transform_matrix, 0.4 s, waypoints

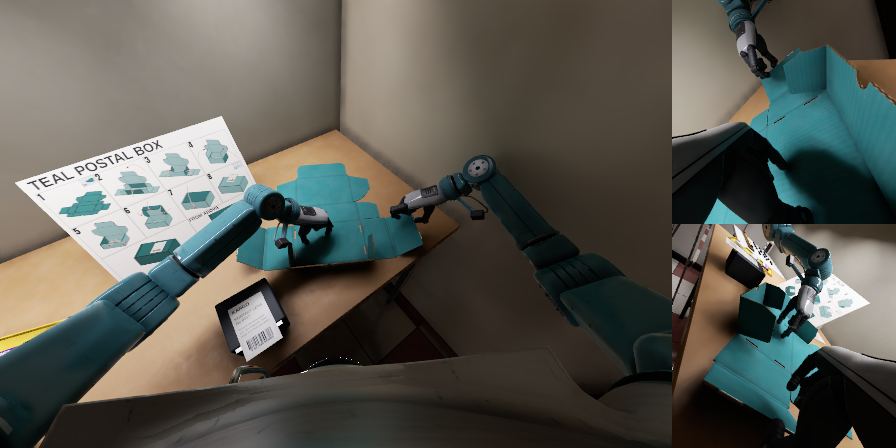R 495 -255 886, 3 13 -99, 19 97 14, 24, tips 17 20 105, 16 76 107, 7 43 74. L 485 11 858, 1 0 -100, -38 93 0, 34, tips 15 -13 125, 15 -80 126, 6 -44 74. Base. Head -6 54. Camera 118 -8 1416, 59 -6 -81, -10 -99 0
right matrix: -0.980 0.194 0.032 0.495 0.197 0.972 0.132 -0.255 -0.005 0.135 -0.991 0.886; gripper: 0.024; thumb: 0.017 0.020 0.105; index: 0.016 0.076 0.107; middle: 0.007 0.043 0.074
left matrix: -0.925 -0.380 0.009 0.485 -0.380 0.925 -0.001 0.011 -0.008 -0.004 -1.000 0.858; gripper: 0.034; thumb: 0.015 -0.013 0.125; index: 0.015 -0.080 0.126; middle: 0.006 -0.044 0.074
base: 0.000 0.000 0.000
head: -0.101 0.941

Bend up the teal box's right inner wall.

right matrix: -0.980 0.196 0.024 0.493 0.197 0.970 0.141 -0.226 0.004 0.143 -0.990 0.899; gripper: 0.025; thumb: 0.017 0.019 0.105
left matrix: -0.925 -0.380 0.001 0.483 -0.380 0.925 0.000 0.015 -0.001 -0.001 -1.000 0.837; gripper: 0.035; thumb: 0.017 -0.014 0.125; index: 0.015 -0.087 0.125
